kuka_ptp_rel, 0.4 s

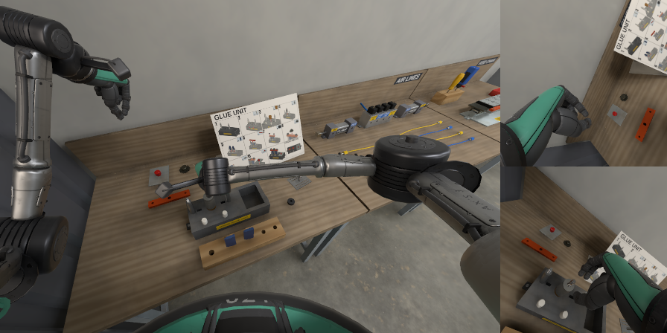R joints 71 16 -95 104 28 -71 81, 416 118 203, 8 7 -99, 94 34 10, 32, tips 15 23 125, 23 70 126, 7 71 126, -10 40 66, -22 39 59. L joints 41 30 -6 108 24 -106 -3, 521 321 400, 3 26 -97, -99 14 0, 0, tips 15 -38 124, 16 -56 125, 7 -43 75, -10 -40 66, -22 -39 60. Torso joints 419. Base. Head -2 47. Camera 83 -2 657, 68 -2 -74, -3 -100 0

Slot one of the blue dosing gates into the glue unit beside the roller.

R: PTP_REL {A1 -3.51, A2 9.67, A3 -5.04, A4 17.91, A5 -16.75, A6 -5.04, A7 9.89}
R: GRIP(19.5)
R: SET_thumb({thumb_x 0.9, thumb_y 9.9, thumb_z -3.2})
R: SET_index({index_x -0.5, index_y -5.8, index_z -1.0})
R: SET_middle({middle_x -0.5, middle_y -5.4, middle_z -1.5})
R: SET_ring({ring_x 0.0, ring_y 1.1, ring_z -1.6})
R: SET_little({little_x 0.6, little_y 0.0, little_z -1.1})
L: PTP_REL {A1 -0.22, A2 0.05, A3 0.12, A4 -0.14, A5 0.04, A6 0.27, A7 -0.10}
SET_torso({t1 1.0})
